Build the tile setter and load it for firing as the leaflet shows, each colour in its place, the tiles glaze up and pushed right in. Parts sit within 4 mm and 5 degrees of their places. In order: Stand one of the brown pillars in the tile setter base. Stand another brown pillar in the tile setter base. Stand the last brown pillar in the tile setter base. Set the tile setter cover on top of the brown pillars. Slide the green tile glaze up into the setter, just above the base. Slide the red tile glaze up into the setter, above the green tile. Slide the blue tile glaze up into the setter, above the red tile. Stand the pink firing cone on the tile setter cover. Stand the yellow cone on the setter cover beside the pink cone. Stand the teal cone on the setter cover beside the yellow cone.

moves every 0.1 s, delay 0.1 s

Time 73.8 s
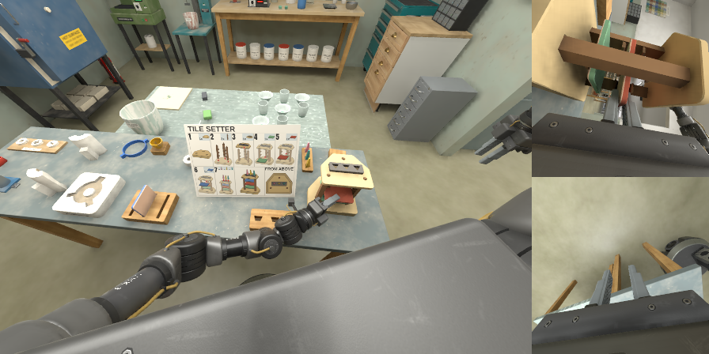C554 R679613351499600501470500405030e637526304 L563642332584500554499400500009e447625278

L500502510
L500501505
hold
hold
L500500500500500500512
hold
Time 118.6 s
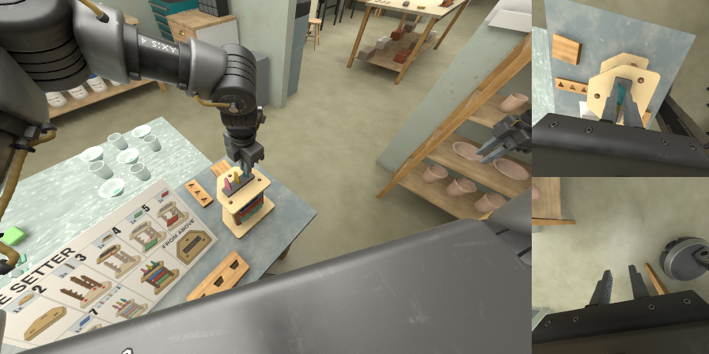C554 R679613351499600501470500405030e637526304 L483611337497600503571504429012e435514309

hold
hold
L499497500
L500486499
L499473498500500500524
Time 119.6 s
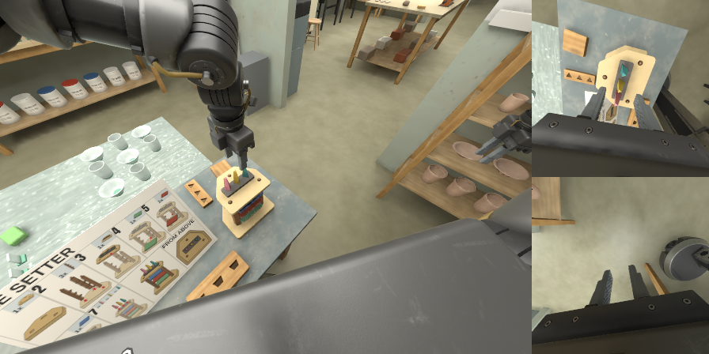C554 R679613351498600501470500405030e637526304 L475595331497600502571504429050e427503303

L454496470499500499500e451491483
L455496469498500499500e452491480
L457496470498500499500
L462496473
L469497478
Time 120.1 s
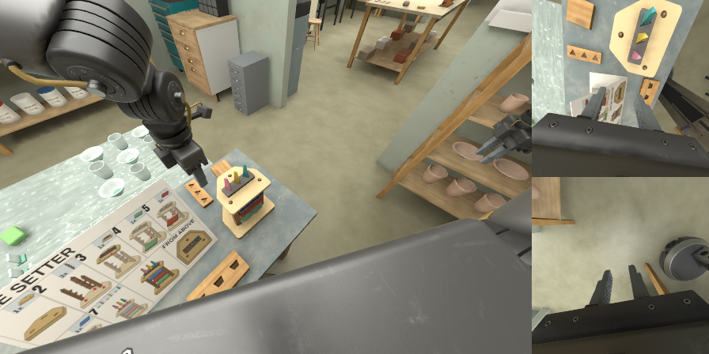C554 R679613351499600501470500405030e637526304 L451592314500600501571501429050e397499292

L482499488499500500500
L494500496
L500500500
hold
hold
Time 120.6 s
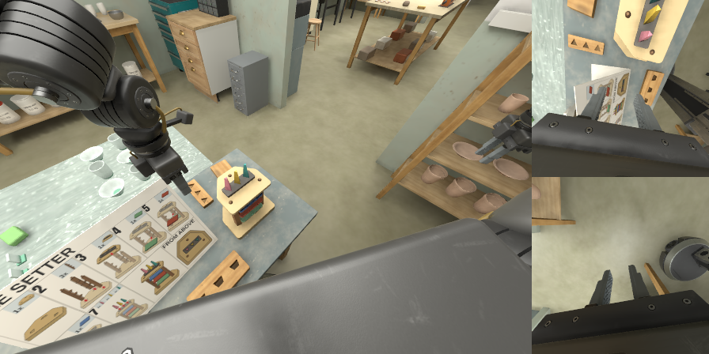C554 R679613351499600501470500405030e637526304 L446592311500600500571500429050e393499289

hold
hold
hold
hold
hold
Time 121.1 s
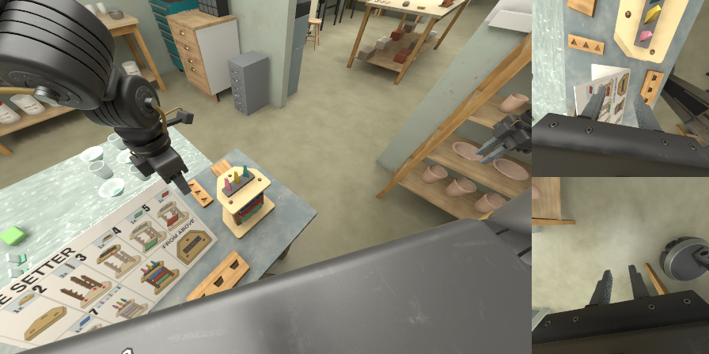C554 R679613351499600501470500405030e638526304 L446592311500600500571500429050e393499289

hold
hold
hold
hold
hold
hold
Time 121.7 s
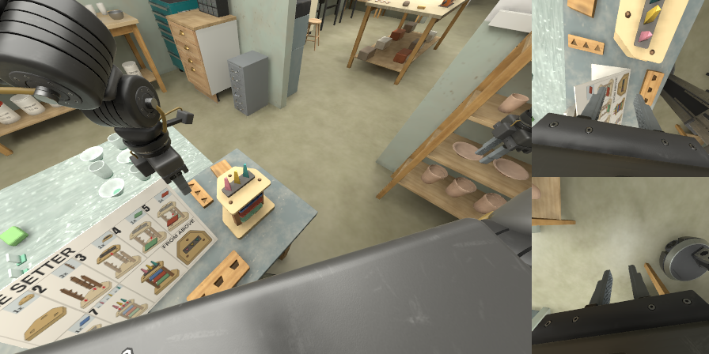C554 R679613351499600501470500405030e638526304 L446592311500600500571500429050e393499289

hold
hold
hold
hold
hold
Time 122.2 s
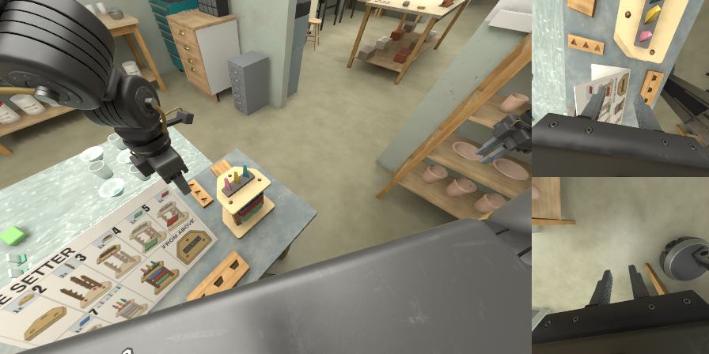C554 R679613351499600501470500405030e637526304 L446592311500600500571500429050e393499289

done
